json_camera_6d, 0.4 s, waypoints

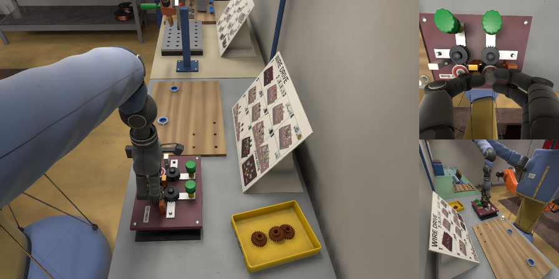R -148 126 758, -1 71 71, 0 71 -71, 13, tips 0 -18 158, 15 17 161, -15 17 161. Base. Camera 730, 1 -71 -71
{"arm": {"position": [-0.148, 0.126, 0.758], "rotation": [1.000, 0.008, 0.002, -0.004, 0.708, -0.706], "gripper": 0.013, "thumb": [0.000, -0.018, 0.158], "index": [0.015, 0.017, 0.161], "middle": [-0.015, 0.017, 0.161]}, "base": [0.000, 0.000, 0.000]}

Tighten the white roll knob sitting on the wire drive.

{"arm": {"position": [-0.147, 0.126, 0.759], "rotation": [0.704, 0.510, -0.495, -0.710, 0.494, -0.501], "gripper": 0.000, "thumb": [0.000, -0.010, 0.154], "index": [0.015, 0.008, 0.156], "middle": [-0.015, 0.006, 0.156]}, "base": [0.000, 0.000, 0.000]}
